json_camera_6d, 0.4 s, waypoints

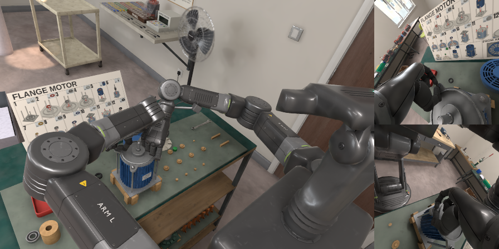R -100 104 835, -17 77 62, -22 58 -78, 0, tips 17 35 106, 22 55 108, 7 45 63, -11 43 56, -22 42 51. L -238 83 827, -17 76 63, 98 22 0, 0, tips 16 -35 106, 19 -55 108, 7 -45 63, -10 -43 56, -22 -42 51. Base. Camera 1664, 17 -76 -62
{"right": {"position": [-0.100, 0.104, 0.835], "rotation": [0.960, 0.271, -0.068, -0.220, 0.584, -0.782], "gripper": 0.000, "thumb": [0.017, 0.035, 0.106], "index": [0.022, 0.055, 0.108], "middle": [0.007, 0.045, 0.063], "ring": [-0.011, 0.043, 0.056], "little": [-0.022, 0.042, 0.051]}, "left": {"position": [-0.238, 0.083, 0.827], "rotation": [0.140, -0.610, 0.780, 0.975, 0.220, -0.002], "gripper": 0.000, "thumb": [0.016, -0.035, 0.106], "index": [0.019, -0.055, 0.108], "middle": [0.007, -0.045, 0.063], "ring": [-0.010, -0.043, 0.056], "little": [-0.022, -0.042, 0.051]}, "base": [0.000, 0.000, 0.000]}

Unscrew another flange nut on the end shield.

{"right": {"position": [-0.099, 0.106, 0.835], "rotation": [0.975, 0.221, -0.008, -0.144, 0.604, -0.784], "gripper": 0.000, "thumb": [0.019, 0.046, 0.101], "index": [0.021, 0.045, 0.102], "middle": [0.007, 0.045, 0.063], "ring": [-0.011, 0.042, 0.056], "little": [-0.022, 0.041, 0.052]}, "left": {"position": [-0.237, 0.083, 0.829], "rotation": [0.059, -0.617, 0.785, 0.983, 0.172, 0.062], "gripper": 0.000, "thumb": [0.020, -0.046, 0.101], "index": [0.021, -0.046, 0.102], "middle": [0.007, -0.045, 0.063], "ring": [-0.010, -0.043, 0.055], "little": [-0.022, -0.042, 0.051]}, "base": [0.000, 0.000, 0.000]}
